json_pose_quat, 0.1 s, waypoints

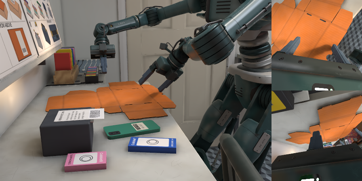R 539 -217 72, 0 61 -79, -100 0 0, 0. L 369 -27 40, 58 -39 -72, -81 -41 -43, 99. Base. Camera 612 1005 302, -17 -95 -26, -98 18 -3
{"right": {"position": [0.539, -0.217, 0.072], "rotation": [0.228, -0.668, 0.671, 0.227], "gripper": 0.000}, "left": {"position": [0.369, -0.027, 0.040], "rotation": [0.013, -0.751, 0.544, -0.374], "gripper": 0.099}, "base": [0.000, 0.000, 0.000]}

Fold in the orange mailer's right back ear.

{"right": {"rotation": [0.227, -0.671, 0.669, 0.224]}, "left": {"position": [0.369, -0.026, 0.034], "rotation": [0.016, -0.750, 0.545, -0.375], "gripper": 0.100}}
